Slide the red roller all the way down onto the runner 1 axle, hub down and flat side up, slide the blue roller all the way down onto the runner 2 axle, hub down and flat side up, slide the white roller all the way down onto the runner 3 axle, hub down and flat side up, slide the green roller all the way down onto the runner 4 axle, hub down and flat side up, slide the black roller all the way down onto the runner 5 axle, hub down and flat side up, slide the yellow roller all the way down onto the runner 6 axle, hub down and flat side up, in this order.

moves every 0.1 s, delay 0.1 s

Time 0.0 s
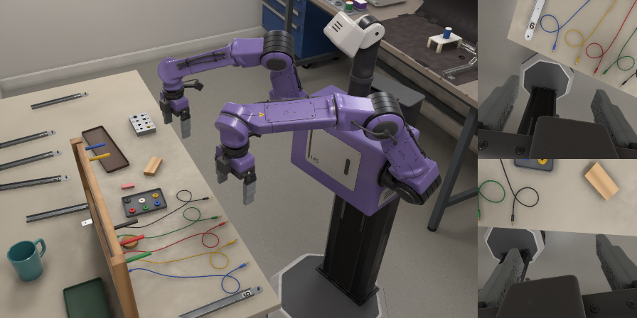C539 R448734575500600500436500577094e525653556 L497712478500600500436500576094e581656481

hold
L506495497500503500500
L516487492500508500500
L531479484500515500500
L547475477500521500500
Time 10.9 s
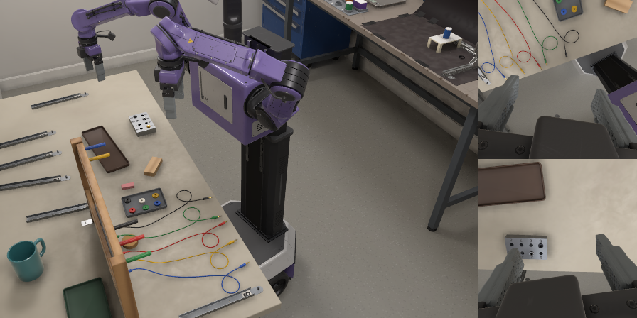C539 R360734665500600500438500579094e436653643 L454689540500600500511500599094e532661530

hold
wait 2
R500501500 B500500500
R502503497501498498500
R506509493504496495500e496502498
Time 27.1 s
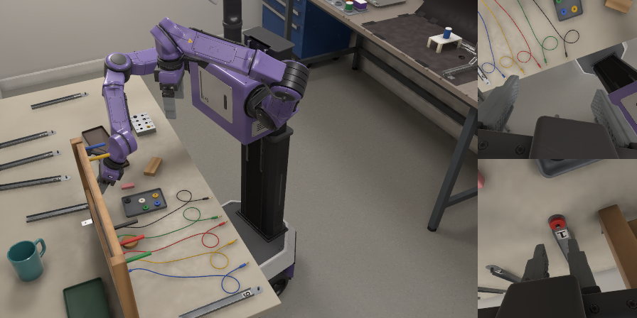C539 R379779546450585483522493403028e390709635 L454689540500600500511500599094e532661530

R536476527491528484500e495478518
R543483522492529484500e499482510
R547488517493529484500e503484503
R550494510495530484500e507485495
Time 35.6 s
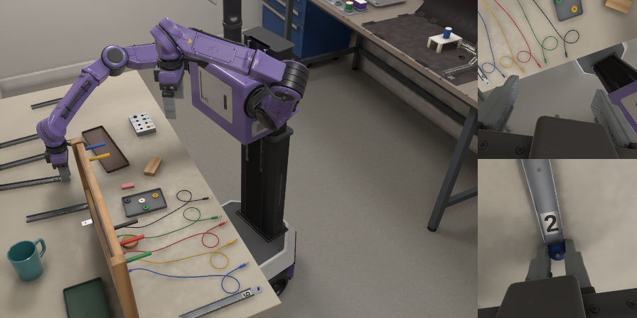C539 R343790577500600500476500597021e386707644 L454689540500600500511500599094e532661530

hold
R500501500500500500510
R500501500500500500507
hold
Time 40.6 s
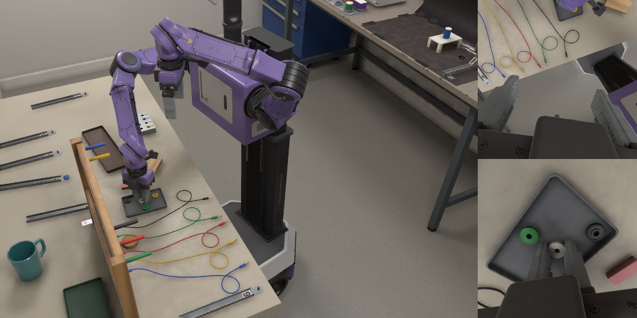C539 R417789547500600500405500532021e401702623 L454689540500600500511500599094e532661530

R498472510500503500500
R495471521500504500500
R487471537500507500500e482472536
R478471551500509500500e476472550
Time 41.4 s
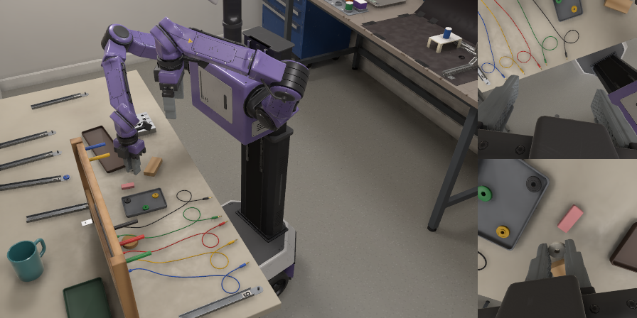C539 R406772569500600499411500545021e391687647 L453689540500600500511500599094e532661530

R453493558501511500500e488499562
R451495557501511500500e492503559
R449496555501511500500e495507557
R447498554501510500500e498510554
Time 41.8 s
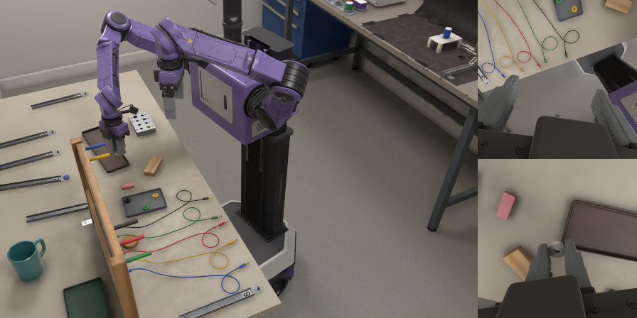C539 R387769592500600499419501558021e386686675 L453689540500600500511500599094e532661530

R446499553501510500500e501512549
R445500552502511500500e502514544
R443501550501511500500e503515538
R441501549501511501500e504515533
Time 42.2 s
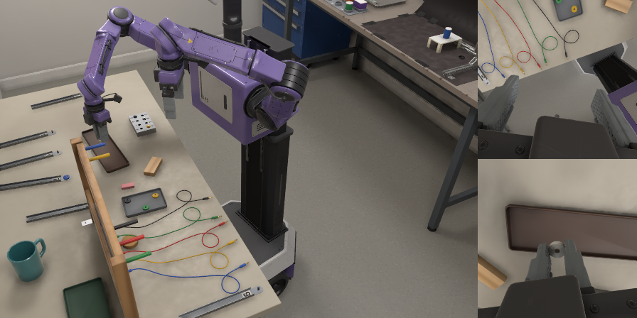C539 R368768611501600499427501569021e386691692 L454689540500600500511500599094e532661530

R440502548501511501500e503515525
R439503546501511501500e502514518
R438505544501511500500e500512510
R436507542501511501500e497511502
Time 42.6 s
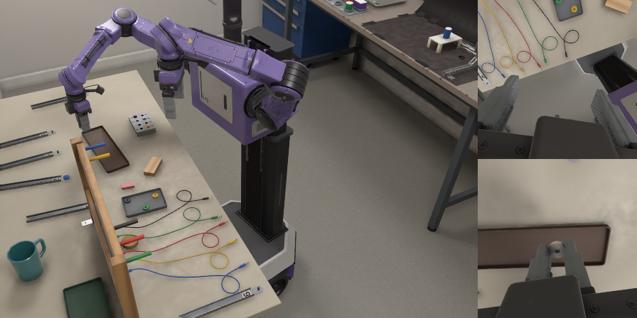C539 R347769627500600499437501578021e387696699 L454689540500600500511500599094e532661530

R435509539501511501500e494510493
R435511536501511501500e491510484
R439514529501510501500
R445516522500508501500
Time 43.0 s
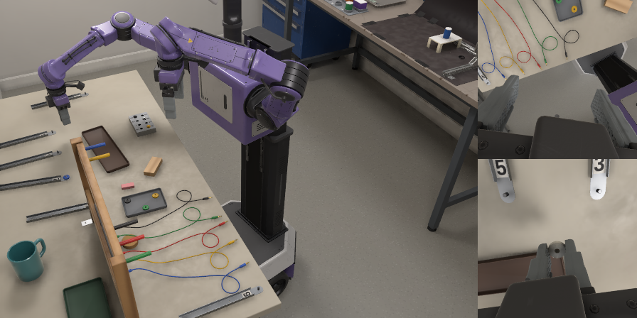C539 R327771639501600500447501585021e385699697 L454689540500600500511500599094e532661530

R457516513500506501500
R469515507500505502500
R482511502
R490507501
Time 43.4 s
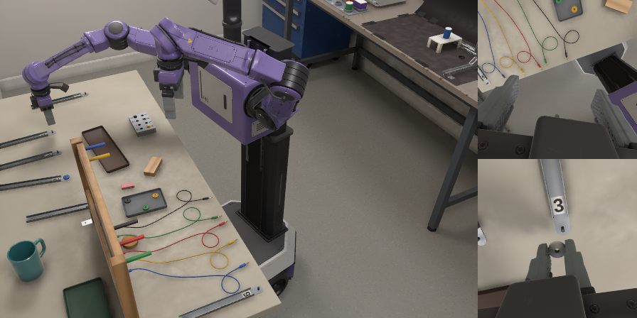C539 R311777645501600499454501589021e381703686 L453689540500600500511500599094e532661530

hold
R499502500500501500500
R500501500
hold
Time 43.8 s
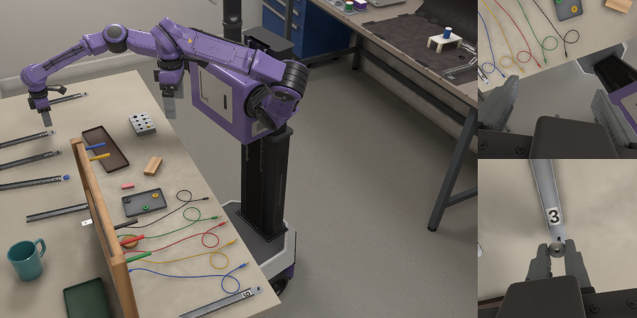C539 R308779645500600500456500590021e381705684 L453689540500600500511500599094e532661530

hold
R503506502
R506512504
R507517505
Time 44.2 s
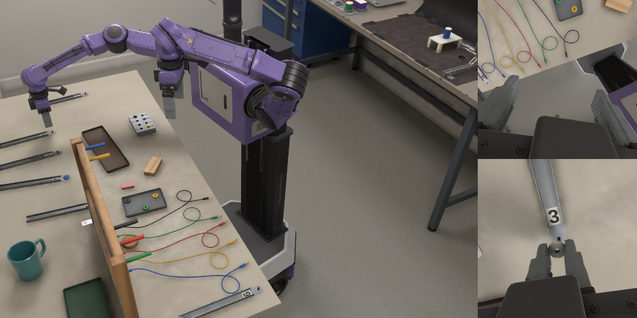C539 R309781646500600500456500590021e381705685 L454689540500600500511500599094e532661530

R505517504
R503514502
R501510500
R500507500
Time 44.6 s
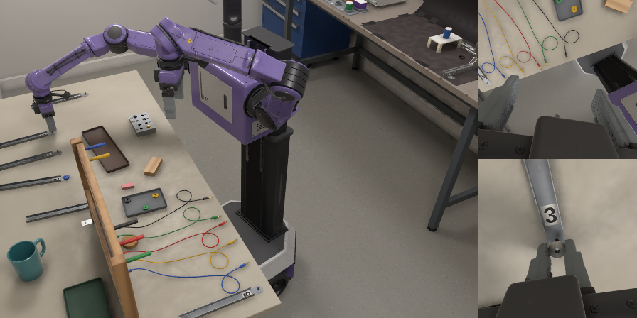C539 R310786647500600500456500590021e381706686 L453689540500600500511500599094e532661530

R500505500
R500503500
R500502500
hold
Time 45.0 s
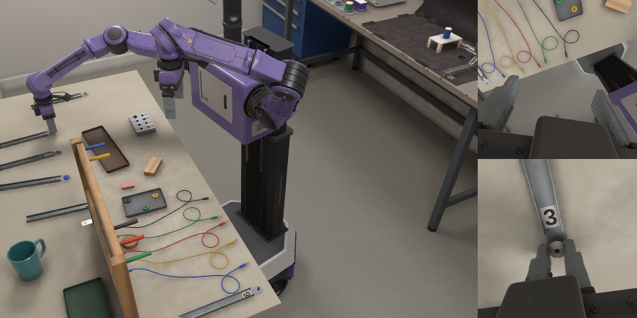C539 R310787647500600500456500590021e380707686 L453689540500600500511500599094e532661530

R500501500
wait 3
R500501500
R500503500
R500505500
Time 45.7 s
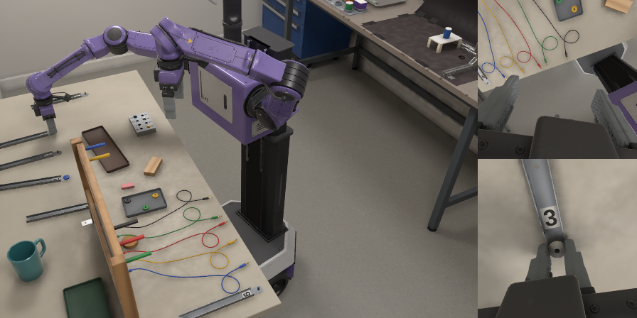C539 R310788647500600500456500590021e380708686 L453689540500600500511500599094e532661530

R500506500
R500506500
hold
hold
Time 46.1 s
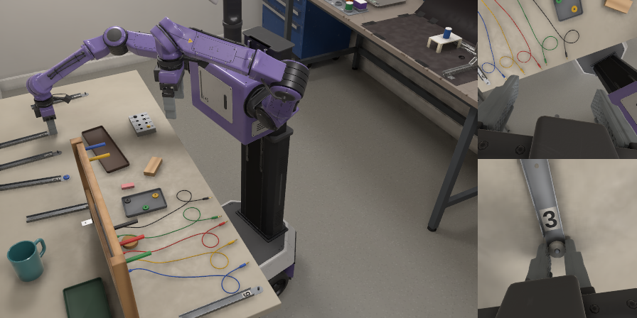C539 R310790647500600499456500590021e380708685 L454689540500600500511500599094e532661530

hold
R500502500500500500510
R500502500500500500507
R500500500
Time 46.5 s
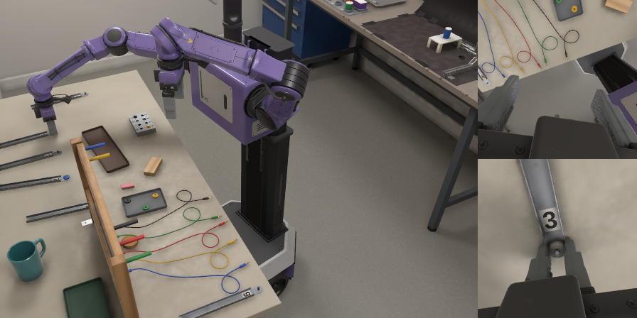C539 R310790647500600500456500590031e380708685 L454689540500600500511500599094e532661530

R500492500
R501482500
R508474499500497500500e504490514
R517471498500492500500
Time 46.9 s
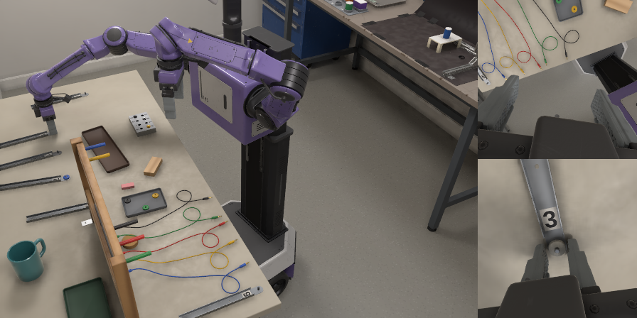C539 R310787647500600499456500590028e381706687 L453689540500600500511500599094e532661530

R533470492500487500500
R547469484500483500500
R557473475501480500500
R561478468501479499500e510490519
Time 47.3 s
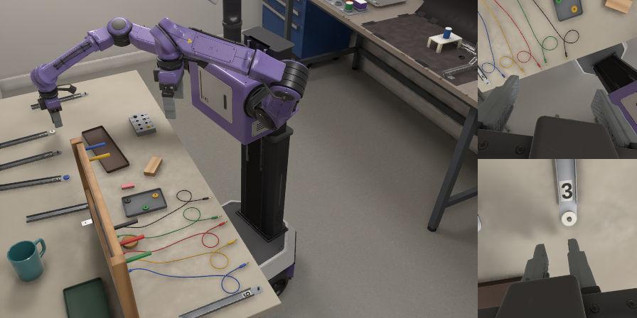C539 R320777644499600499444500583028e384702696 L453689540500600500511500599094e532661530

R561484463501479499500
R560488460500479499500
R559492458500479499500
R559494457500478499500e498490487
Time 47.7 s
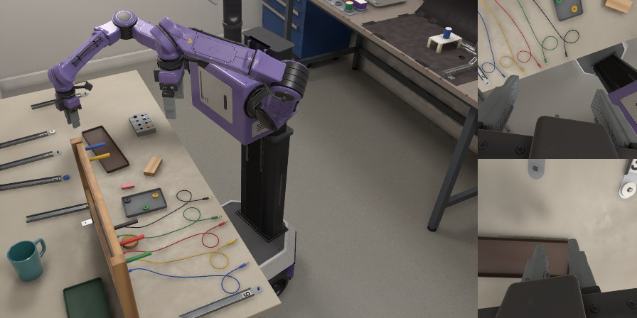C539 R344770630499600500423499564028e387697700 L453689540500600500511500599094e532661530

R558495455500478499500e496489479
R557496453500479499500e495488474
R555497452500479499500e494487465
R555498450500479499500e495488460
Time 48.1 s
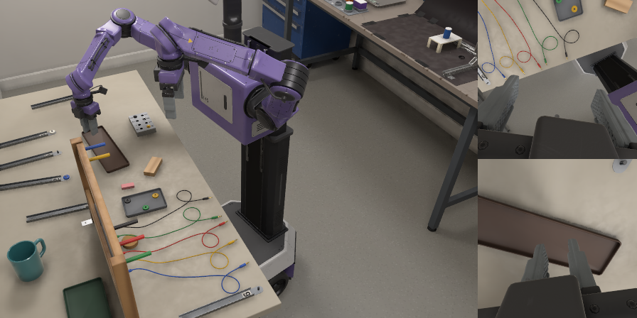C539 R364768614499600500409499541028e385692691 L453689540500600500511500599094e532661530

R553499449500479499500e496489455
R553500448500478500500e498491450
R551501447499478500500e500493447
R550502446499479499500e503496444
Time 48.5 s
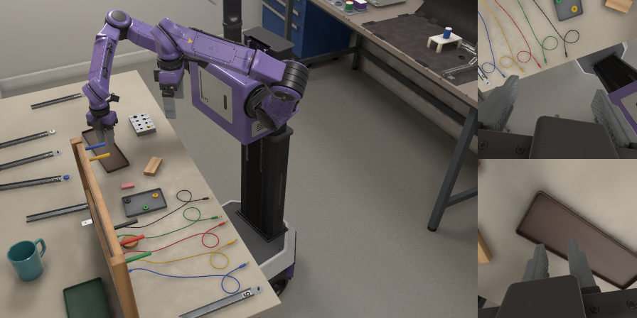C539 R381768598499600501402499519028e384689678 L453689540500600500511500599094e532661530

R549502444499479499500e507499442
R547503443499479499500e510503440
R546504442500479500500e514507439
R544505441500479500500e517512439
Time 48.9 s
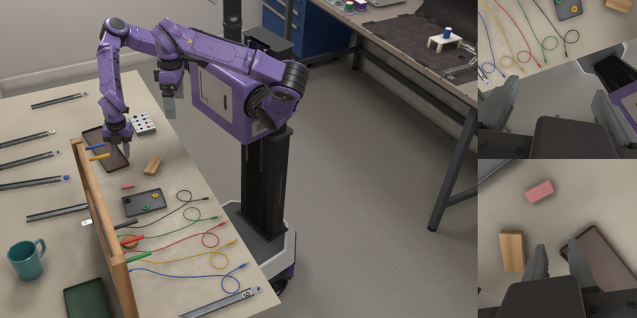C539 R398769579500600500400500493028e387688658 L453689540500600500511500599094e532661530

R542508439499479500500e521517440
R539510438499479499500e526521441
R533513441499480499500e528524446
R526515446499482500500e529526452
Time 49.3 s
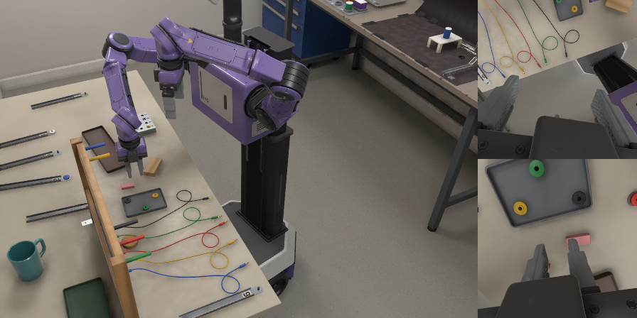C539 R414772555500600501406500465028e397696631 L454689540500600500511500599094e532661530

R517516457499485500500e524526464
R509516469499489500500
R504512482
R501506492498497500500
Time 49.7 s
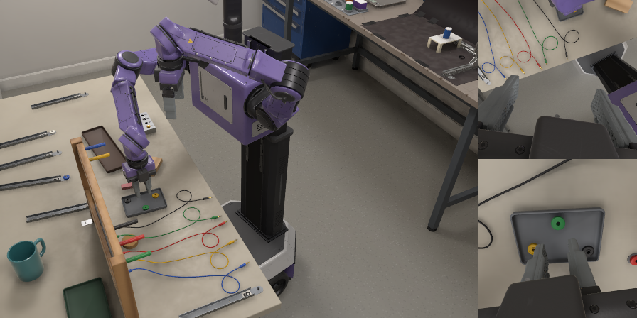C539 R420776541500600501413501450028e403702621 L454689540500600500511500599094e532661530

R500502497
hold
hold
R500509500
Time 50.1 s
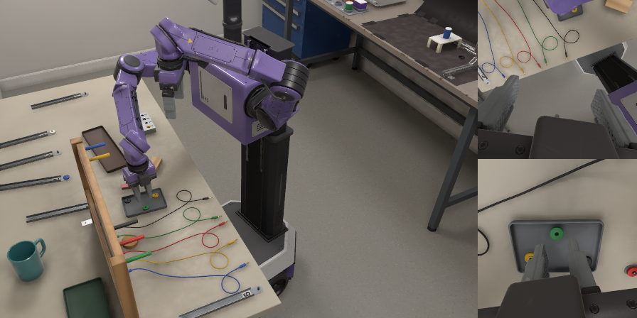C539 R420778539500600500415500448028e404704619 L454689540500600500511500599094e532661530

R500517500
R500522500
R500521499
R500519500
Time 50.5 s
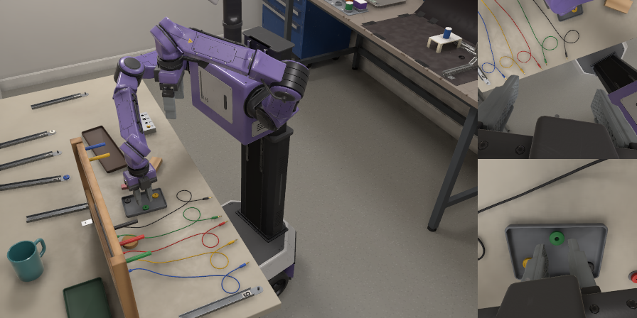C539 R420784539500600500415500448028e404707619 L454689540500600500511500599094e532661530

R500515500
R500510500
R500506500
R500503500
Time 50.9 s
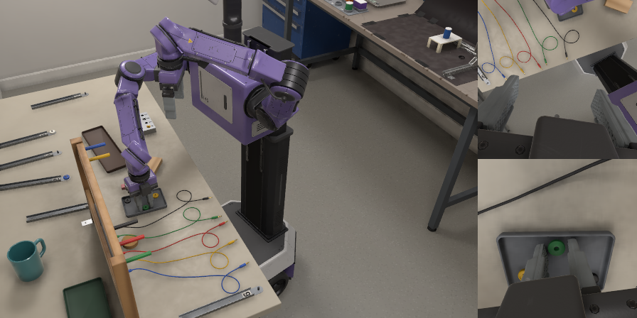C539 R420789539500600500415500448028e405709618 L454689540500600500511500599094e532661530

hold
hold
R500500501500500500485
hold
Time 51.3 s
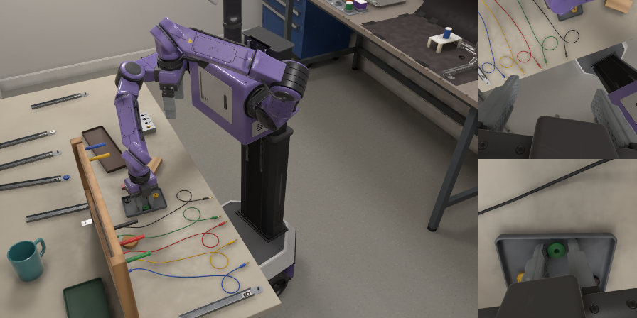C539 R420789539500600500415500448028e405709618 L454689540500600500511500599094e532661530

hold
R500500500
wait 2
R500490500
R499480501500501500500e497493503
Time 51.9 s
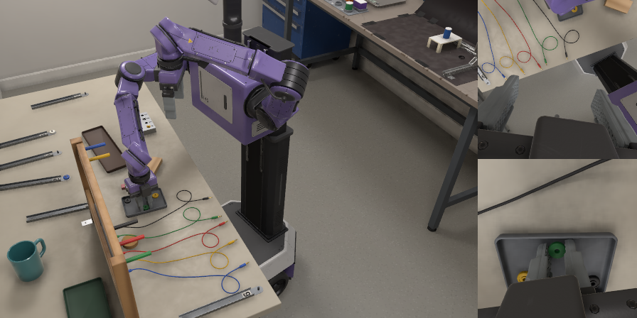C539 R420789539500600500415500448021e405709618 L454689540500600500511500599094e532661530

R495473509500504500500
R490472520500507500500
R481472536500511500500
R474473550501514500500e470471545
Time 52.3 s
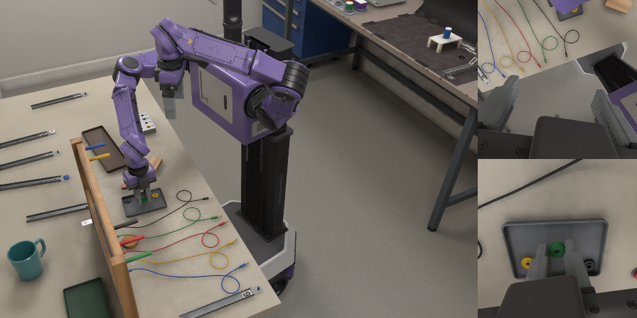C539 R419781542500600499413499451021e402704622 L454689540500600500511500599094e532661530

R468478560501516499500
R466483564501516499500
R466487565501516499500e476480562
R466490566502517500500e480486564
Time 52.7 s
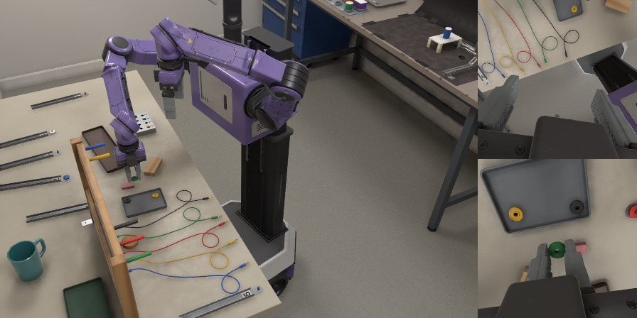C539 R408773561500600499405499468021e391694640 L453689540500600500511500599094e532661530

R466493566502517500500
R465494566501517500500
R465495566501517499500e494498568
R465496567501517499500e498503569
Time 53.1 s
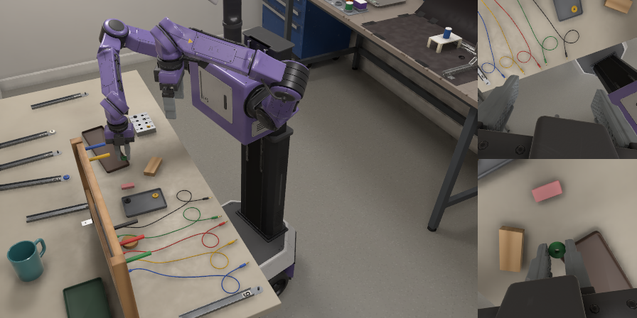C539 R394769587499600499400499491021e384689670 L453689540500600500511500599094e532661530

R466498567501517499500e502510569
R465498566501516500500e507513568
R466499566501517500500e512518566
R465499566501517500500e516524563
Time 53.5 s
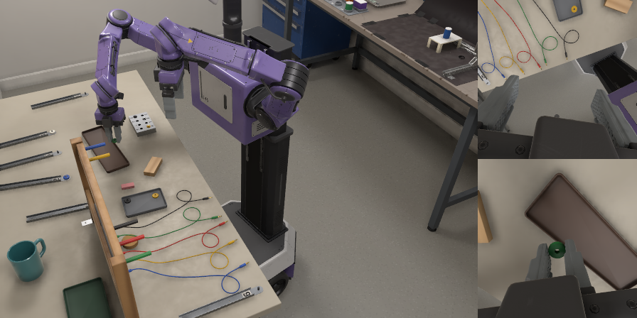C539 R383768608500600499400500509021e385692690 L453689540500600500511500599094e532661530

R465500566501517500500e520530561
R465500567502516500500e523535556
R465501567502516500500
R465501567502517500500
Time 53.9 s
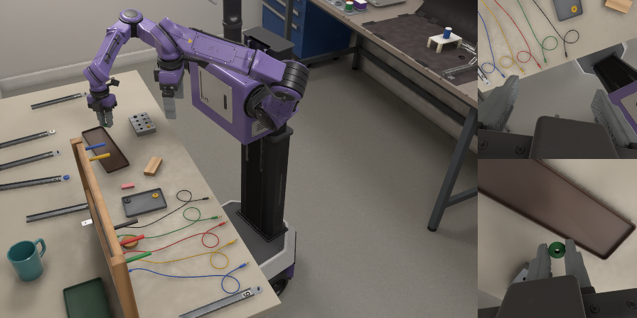C539 R371768631500600499404500529021e392702712 L453689540500600500511500599094e532661530

R465502566501517500500
R465503566501517500500
R465503566501517500500
R465504567502517500500
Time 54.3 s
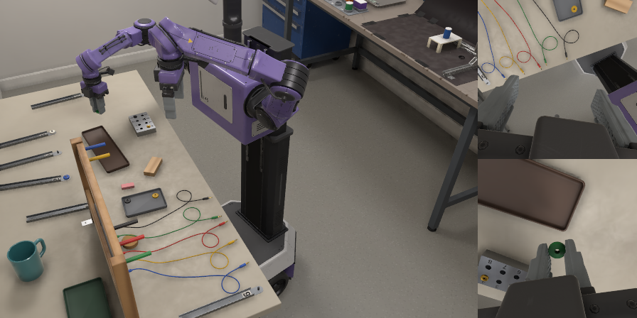C539 R358768654500600499412501548021e402718727 L454689540500600500511500599094e532661530

R465504567502517500500
R465504567501517500500
R465505567501517500500
R465507567501517500500
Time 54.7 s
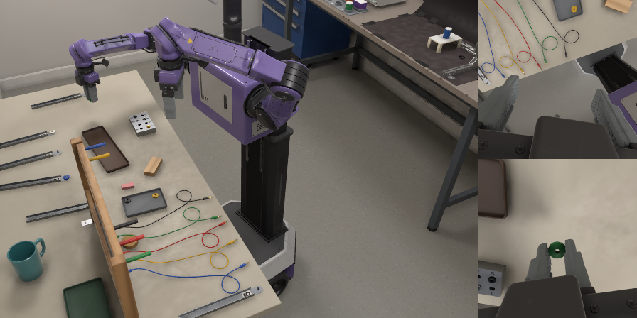C539 R344769681500600499426501567021e410730732 L453689540500600500511500599094e532661530

R466509567501516500500
R466510566501516500500
R469512560501515501500e494498497
R472514553501514501500e491496495
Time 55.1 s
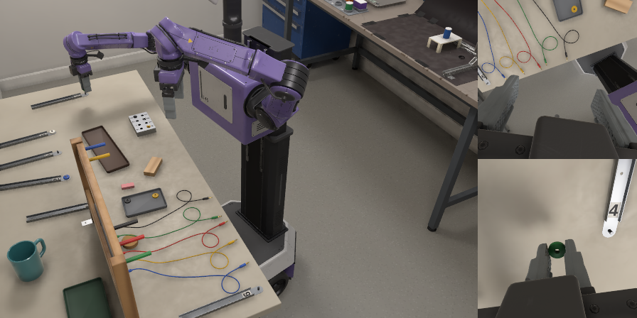C539 R333772701501600499439501579021e410730732 L453689540500600500511500599094e532661530

R479515540501511501500
R485513529501508501500
R491510517501505501500
R495506509
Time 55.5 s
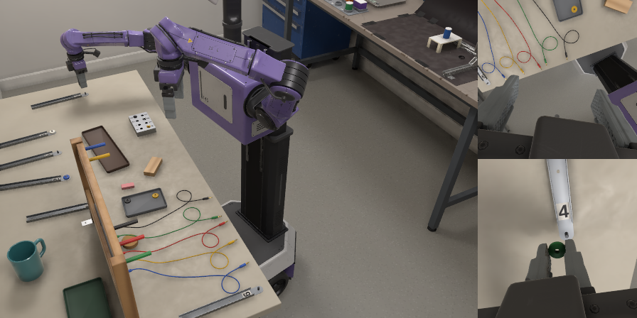C539 R325777717501600499451501587021e408728730 L453689540500600500511500599094e532661530

R498503504
hold
hold
hold
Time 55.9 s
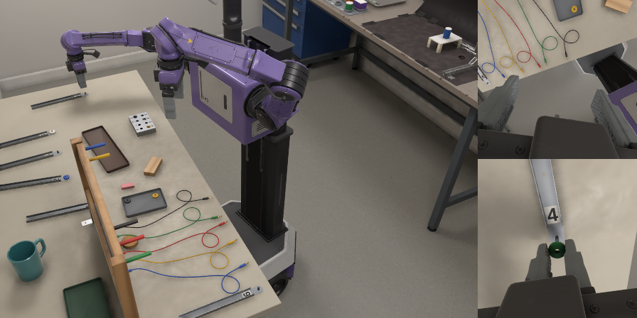C539 R324779719500600500453500588021e407727730 L453689540500600500511500599094e532661530

R503506501
R505512501
R505517501
R503517501
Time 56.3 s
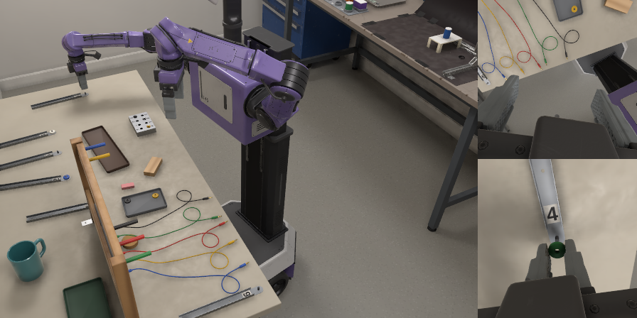C539 R325781719500600500453500588021e408728730 L453689540500600500511500599094e532661530

R502514501
R501511500
R501507500
R500505500
